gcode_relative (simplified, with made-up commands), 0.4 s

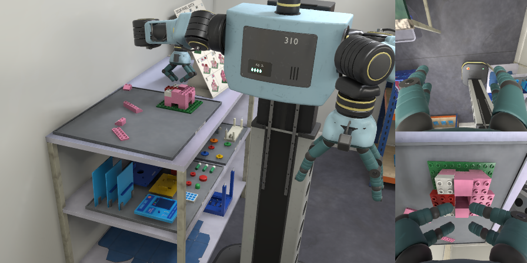R -273 -497 105, 24 5 -97, -7 100 3, 22, tips 19 -19 109, 19 19 109, -19 20 109, -19 -19 109. L 503 236 312, 0 0 -100, 0 -100 0, 112, tips 19 66 131, 19 -66 131, -19 -66 131, -19 66 131. Base. Camera 1195 274 728, -81 -37 -45, -43 90 2

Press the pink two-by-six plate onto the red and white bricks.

T1 G91 G1 X99.9 Y-17.9 Z2.5 A-1.0 B3.9 C15.3 S13.5
T1 M100 (thumb) 0.0 2.7 -1.4
T1 M100 (index) 0.0 -3.5 -1.7
T1 M100 (middle) 0.0 -4.2 -1.8
T1 M100 (ring) 0.0 3.5 -1.7
T2 G91 G1 X0.5 Y-0.4 Z-0.2
